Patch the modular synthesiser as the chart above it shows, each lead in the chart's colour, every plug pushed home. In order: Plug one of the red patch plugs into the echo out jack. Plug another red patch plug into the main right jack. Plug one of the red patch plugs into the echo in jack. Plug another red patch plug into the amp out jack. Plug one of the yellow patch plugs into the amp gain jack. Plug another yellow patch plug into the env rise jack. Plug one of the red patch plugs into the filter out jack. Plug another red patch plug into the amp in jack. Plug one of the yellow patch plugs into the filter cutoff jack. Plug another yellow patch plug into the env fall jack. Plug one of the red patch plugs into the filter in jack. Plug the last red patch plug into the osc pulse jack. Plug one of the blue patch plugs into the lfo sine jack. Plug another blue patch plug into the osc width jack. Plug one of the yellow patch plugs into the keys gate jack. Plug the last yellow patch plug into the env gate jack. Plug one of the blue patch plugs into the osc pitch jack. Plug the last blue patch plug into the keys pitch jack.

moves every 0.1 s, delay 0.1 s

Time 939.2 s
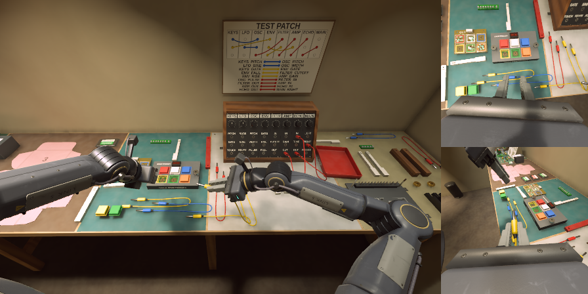C542 R496635351415548521524499597012e616617306 L443633358508585552599500484024e407547265 E500542

R545483507501506504500
R544484507501506504500
R543483507501507504500
R543478508502507504500
R542472508502507504500
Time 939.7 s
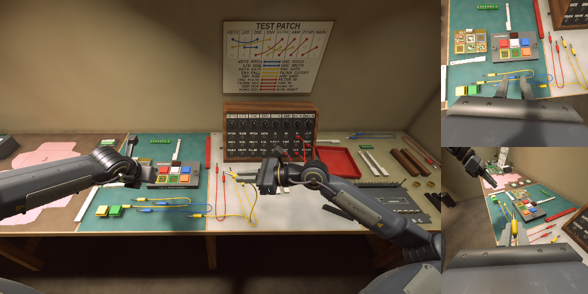C542 R519626355415541532535500594012e628622289 L443633358508585552599500484024e407547266 E500542

R537464509502507504500
R533457510502508504500
R527452509502508504500
R522449507502507505500
R516450506503507504500
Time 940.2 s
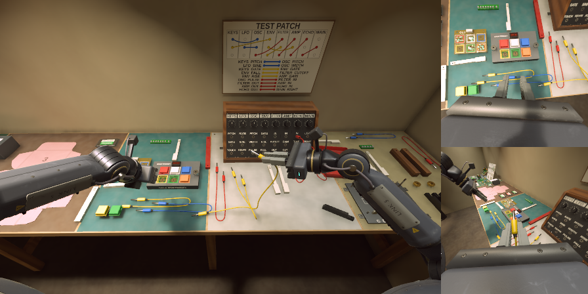C542 R538607360417534545547500588012e633618279 L443633358508585552599500484024e407547266 E500542

R513451505503507504500
R508455503502506504500
R506456502502506503500
R504459501502506503500
R503460501503505503500
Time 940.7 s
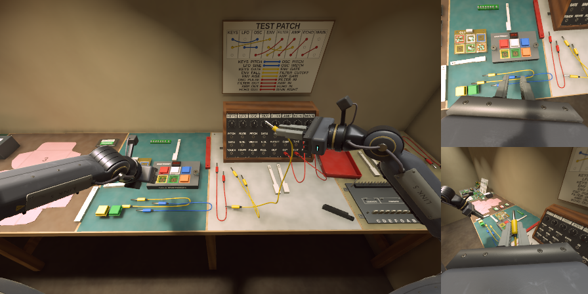C542 R544585363420527554556500583012e633606277 L443633358508585552599500484024e407547266 E500542

R502462501503505503500
R502463501502505502500
R502463500502505502500
R502463499502505502500
R502463499503505503500
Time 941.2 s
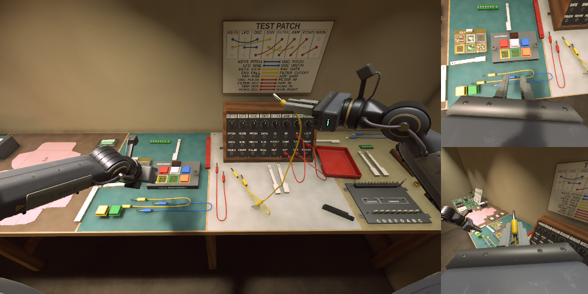C542 R546563364425521563565500576012e631594276 L443633358508585552599500484024e407547266 E500542

R501463500503505503500
R502464500502505502500
R502463500502505502500
R502463499502505502500
R502463499503505502500
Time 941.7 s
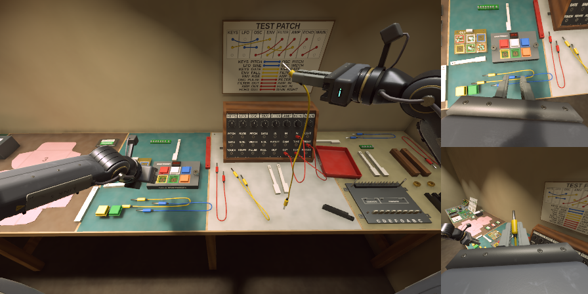C542 R548544364431515571571500570012e627583275 L443633358508585552599500484024e407547266 E500542

R502465499503504502500
R502469500502504502500e491481497
R501482499e495488496
R500493498501501501500
R500499499
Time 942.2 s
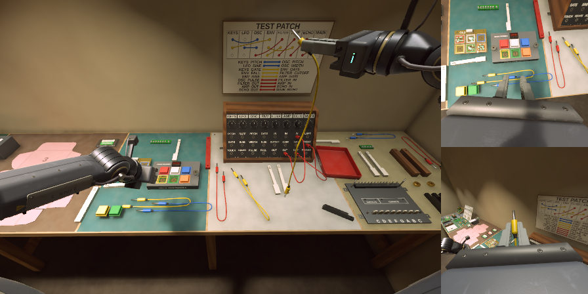C542 R549529365436511576576500565012e623573274 L443633358508585552599500484024e407547266 E500542

hold
hold
hold
hold
R499500498
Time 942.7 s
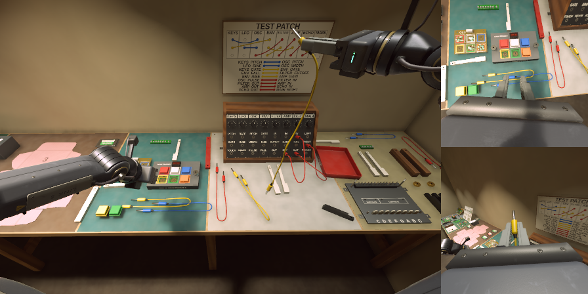C542 R549528365436510576576500565012e623574274 L443634358508585552599500484024e407547266 E500542

hold
hold
hold
hold
hold
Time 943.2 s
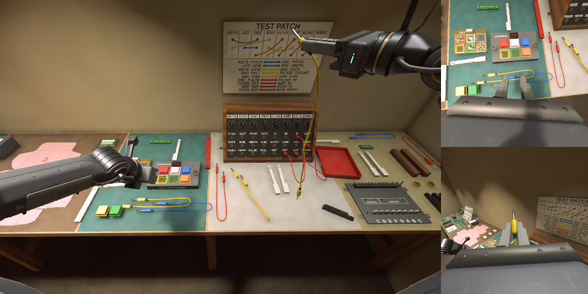C542 R548529365435510576576500565012e623574273 L443634358508585552599500484024e407547266 E500542

hold
hold
hold
hold
hold
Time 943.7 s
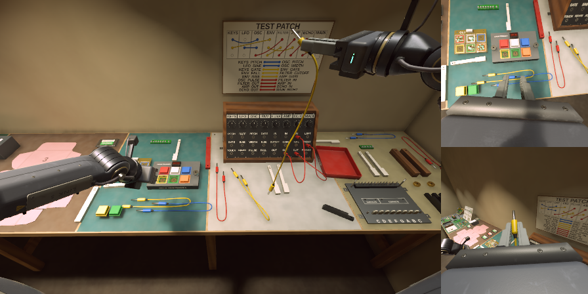C542 R548529365435510576576500565012e623574273 L443634358508585552599500484024e407547266 E500542

hold
hold
hold
hold
hold
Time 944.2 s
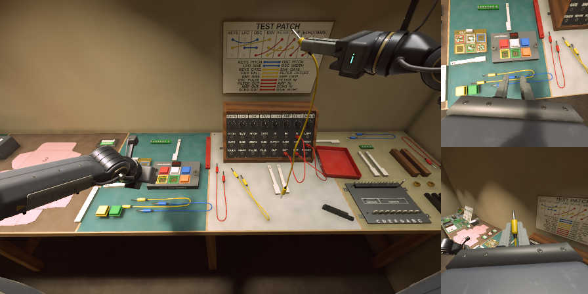C542 R548529365435510576576500565012e623574273 L443634358508585552599500484024e407547266 E500542

hold
hold
hold
hold
hold
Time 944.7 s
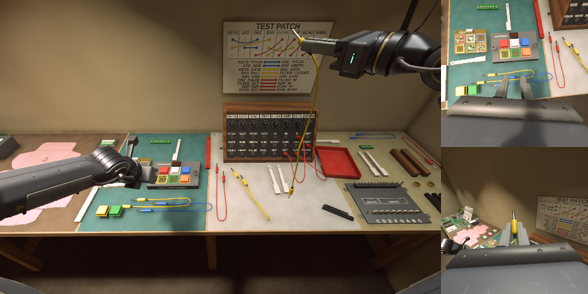C542 R548529365435510576576500565012e623574273 L443634358508585552599500484024e407547266 E500542

hold
hold
hold
hold
hold
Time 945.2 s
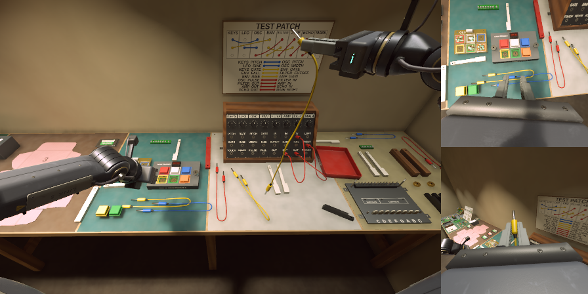C542 R548529365435510576576500565012e623574273 L443634358508585552599500484024e407547266 E500542

hold
hold
hold
hold
hold
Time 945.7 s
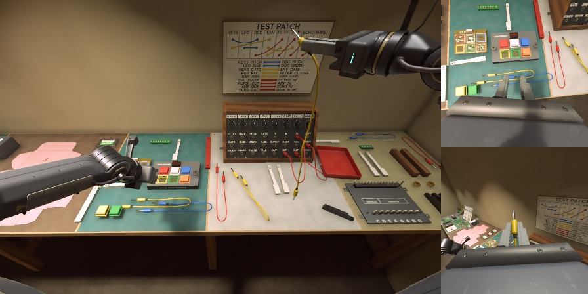C542 R548529365435510576576500565012e623574273 L443634358508585552599500484024e407547266 E500542

hold
hold
hold
hold
hold
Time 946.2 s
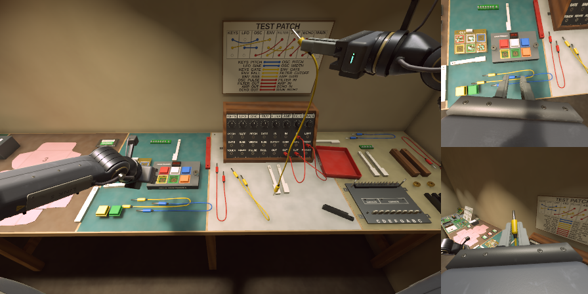C542 R548529365436510576576500565012e623574273 L443634358508585552599500484024e407547266 E500542

hold
hold
hold
hold
hold
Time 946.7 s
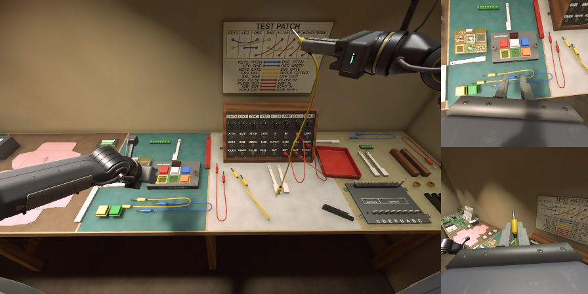C542 R548529365435510576576500565012e623574273 L443634358508585552599500484024e407547266 E500542

hold
hold
hold
hold
hold
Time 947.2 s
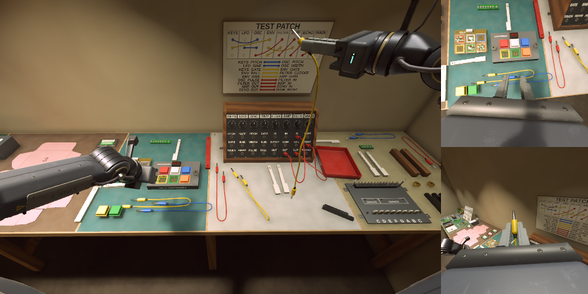C542 R548529365435510576576500565012e623574273 L443634358508585552599500484024e407547266 E500542

hold
hold
hold
hold
hold
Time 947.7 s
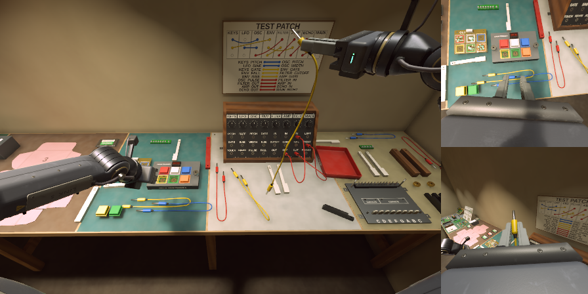C542 R548529365435510576576500565012e623574273 L443634358508585552599500484024e407547266 E500542

hold
hold
hold
hold
hold
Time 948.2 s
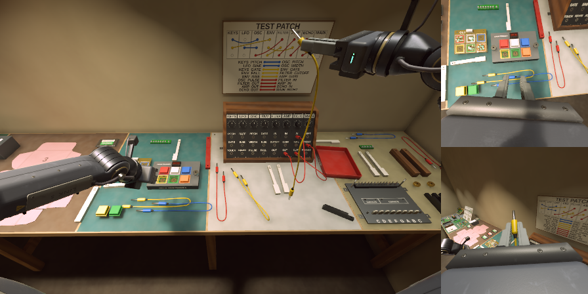C542 R548529365435510576576500565012e623574273 L443634358508585552599500484024e407547266 E500542

hold
hold
hold
hold
hold
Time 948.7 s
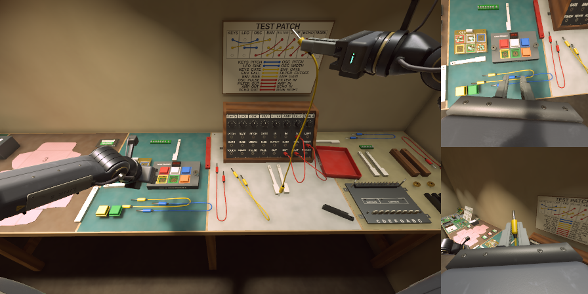C542 R548529365436510576576500565012e623574273 L443634358508585552599500484024e407547266 E500542

hold
hold
R491502494500497500500 L505502498497496500500
R482505490500493500500 L511505496493492501500
R475508488499490501500 L515508495490488501500
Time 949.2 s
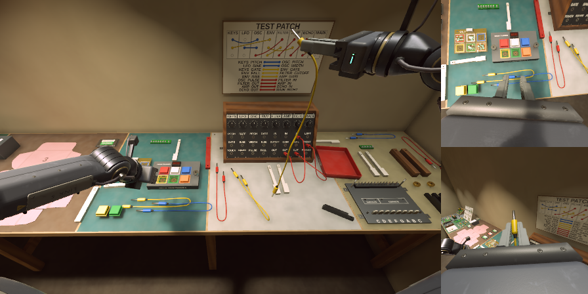C542 R547529364434510575575500566012e623574274 L444634358507586551599500486024e407547267 E500542

R472510487498488502500 L517509494489485500503
R471510486499489501500 L518509494491484500500
R470510484500490500500 L518509494492483499504
R466509481502489499500 L518509493492483499500
R460509479503487499500e495505517 L518509493492483498504e506510527
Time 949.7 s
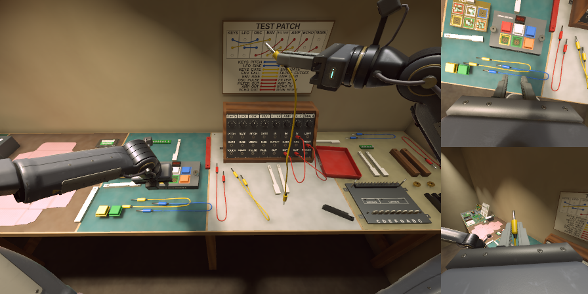C542 R533534357422510561562502579012e623579281 L452639356496593536599500512028e410550280 E500542

R453509476502487500500e491501518 L519509493491483498500
R450509475501488500500e489497517 L517509494491484498504
R454507477500491500500e488494515 L517509493490485498500
R460504481500494500500e488489510 L518509492489486497505
R467502484e489486504 L518509492488487495500
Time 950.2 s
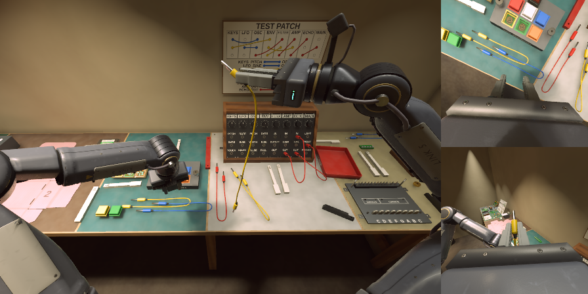C542 R510539346411509544544500590012e618578289 L462644353491598518591501541036e414555293 E500542

R472500487500499500500e490483499 L517508493487487494506
R475499489e490483497 L516507493487488493500
R476499489e489482496 L517507493487489492507
R479500490e490484496 L516507493488489490500
R483499492e491487497 L515507492489489489508
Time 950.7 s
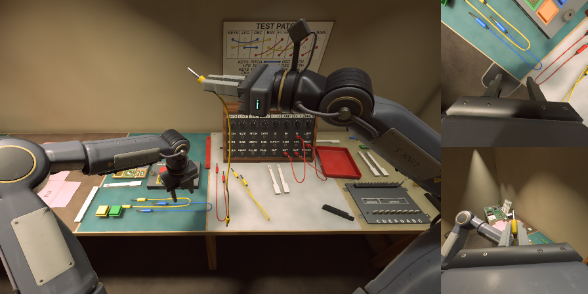C542 R495540340409509542542500591012e612570289 L471648349500600494580503560054e416562304 E500542

R490499495e495493499 L515507492490489488500
Re498498500 L515507493490490488510
L516507493490489488500
L516507492491488488512
L517506491493488489500
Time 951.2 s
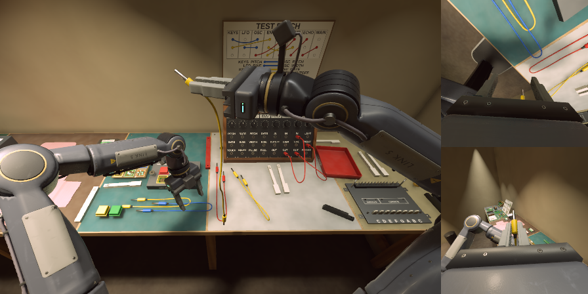C542 R491540338410509542542500591012e610566288 L479652346523595477567501574072e412570308 E500542

L516507490493487490508e486517503
L514506491494489491500e483522503
L511505493495491492500e483523502
L507502496498495495500e491514501
hold
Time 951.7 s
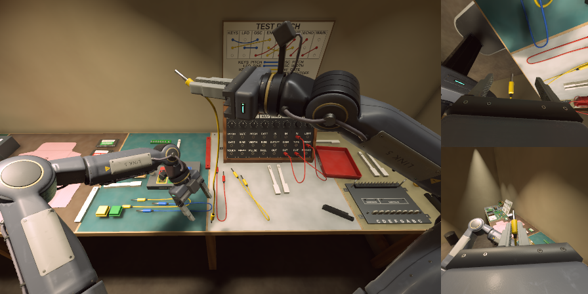C542 R491540339410509542542500591012e610566288 L487656342544586474551500586092e405579309 E500542

R500499498
L500499499500500500500
hold
hold
hold
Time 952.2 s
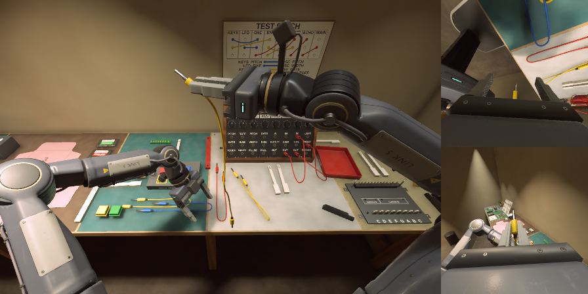C542 R491540338410509542542500591012e610566288 L488656342546585474549500587092e404580309 E500542

hold
hold
hold
hold
hold
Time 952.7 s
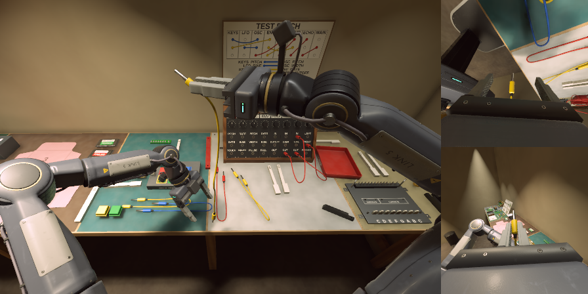C542 R491540338410509542542500591012e610566288 L488656342546585474549500587092e404580309 E500542

hold
hold
hold
hold
hold
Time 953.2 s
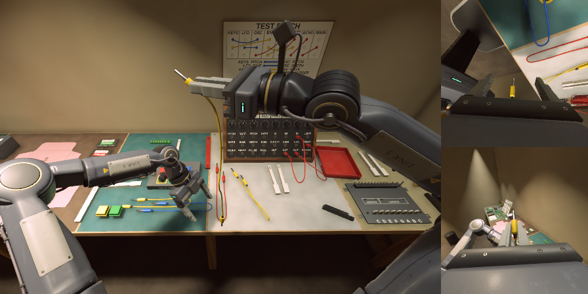C542 R491540338410509542542500591012e610566288 L488656342546585474549500587092e404580309 E500542

hold
hold
hold
hold
hold
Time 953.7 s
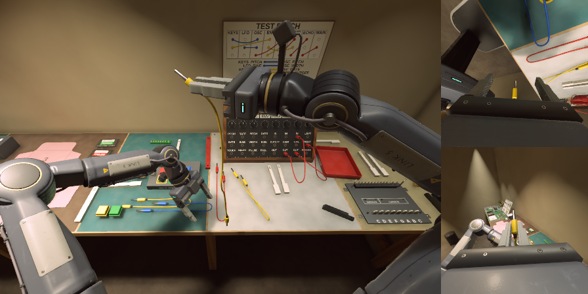C542 R491540338410509542542500591012e610566288 L488656342546585474549500587092e404580309 E500542

L512501492
L525501485
L533501480
L534501479500500500478
L528501483
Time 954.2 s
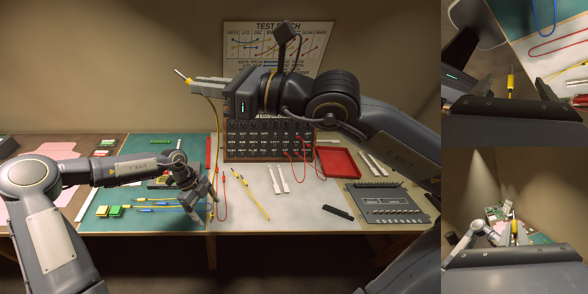C542 R491540338410509542542500591012e610566288 L496656337546585474549500587092e408579311 E500542

L519500488500500500460
L513499492500500500462
L510499493500500500460
L509499494500500500470
L507500495500500500472
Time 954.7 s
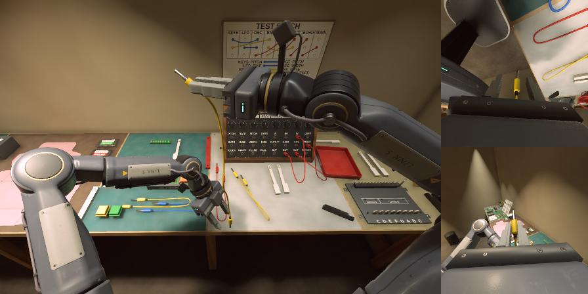C542 R491540338410509542542500591012e610566288 L506657331546585474549500587043e414577314 E500542

L506500496
L505499496
hold
hold
hold
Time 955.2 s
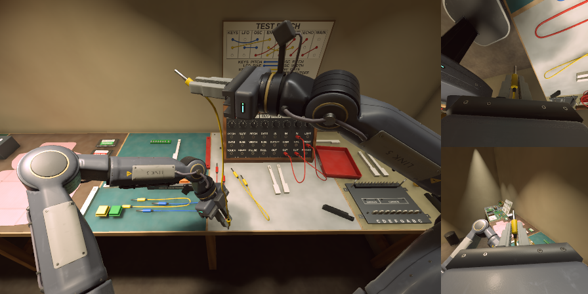C542 R491540338410509542542500591012e610566288 L509657329546585473549501587015e416577315 E500542

hold
hold
hold
hold
hold
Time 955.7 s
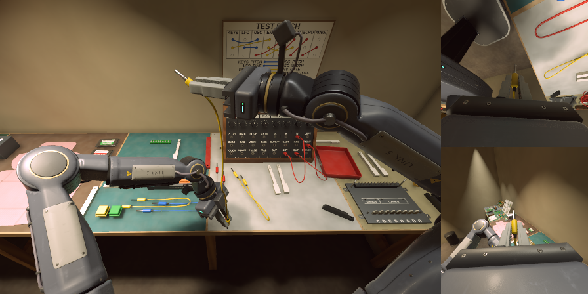C542 R491540338410509542542500591012e610566288 L509657330546585474549500587015e416577315 E500542

hold
hold
hold
hold
hold
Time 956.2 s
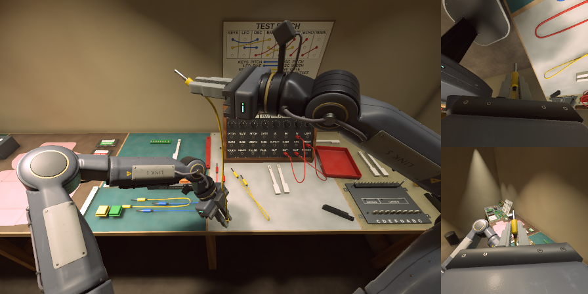C542 R491540338410509542542500591012e610566288 L509657330546585474549500587015e416577315 E500542

hold
hold
L500498499
L500497499501500500484
hold
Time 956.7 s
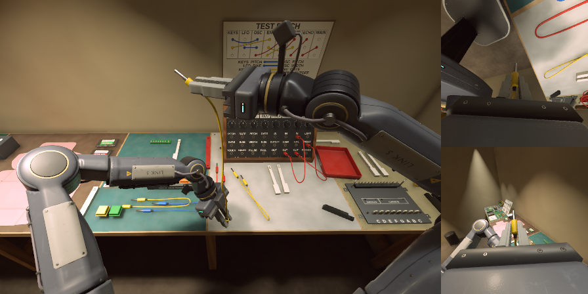C542 R491540338410509542542500591012e610566288 L509657330546585474549500587015e416577315 E500542

L500499499500500500500
hold
hold
hold
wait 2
R510511500498504496500 L493494498502504503500
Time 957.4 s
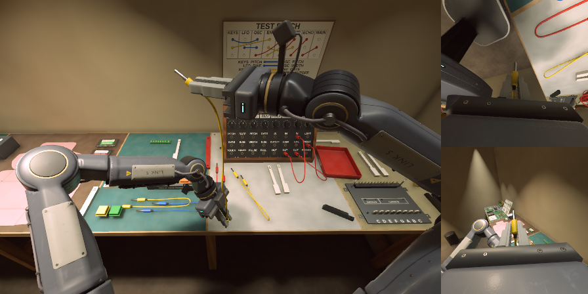C542 R491540338410509542542500591012e610566288 L509656330546585474549500587013e416576315 E500542

R521523502496508492500 L487488497504509506500
R529532503494508488500 L482482497506513507500
R530535503491506487500 L481481497505516505500
R529534504489504485500 L480482498504518502500
R526531503488502485500e503502496 L481484498502519500500
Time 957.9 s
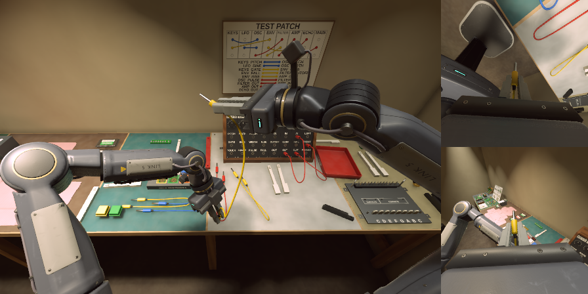C542 R503554340418529549552501586012e615567280 L501649329533590473566499575013e416571312 E500542

R523529502488502484500 L482485499501519499500
R521527502489503485500 L483485499500519498500
R519524502489507485500 L483486499499519498500
R518523501489510486500 L483487500499519498500e495510504
R516522500490512488500 L483487501500519499500
